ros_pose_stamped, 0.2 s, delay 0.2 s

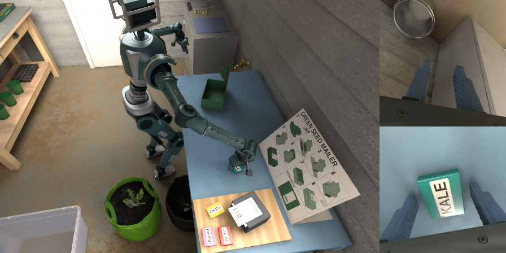R 221 -724 17, 2 18 -98, -99 12 0, 70. L 429 295 62, 31 3 -95, -13 99 -1, 30. Base. Camera -243 -1124 975, 29 58 -76, 89 -45 0
right_pose: {position: {x: 0.2211, y: -0.7245, z: 0.0169}, orientation: {x: -0.661, y: 0.745, z: 0.060, w: 0.066}}
right_gripper: {position: 0.0702}
left_pose: {position: {x: 0.4295, y: 0.2951, z: 0.0618}, orientation: {x: -0.063, y: 0.986, z: 0.005, w: 0.157}}
left_gripper: {position: 0.0302}
base: {forward: 0.0000, left: 0.0000, turn_left: 0.000}

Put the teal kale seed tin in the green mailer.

right_pose: {position: {x: 0.2201, y: -0.7244, z: 0.0152}, orientation: {x: -0.661, y: 0.745, z: 0.061, w: 0.067}}
right_gripper: {position: 0.0113}
left_pose: {position: {x: 0.4293, y: 0.2952, z: 0.0617}, orientation: {x: -0.063, y: 0.986, z: 0.005, w: 0.157}}
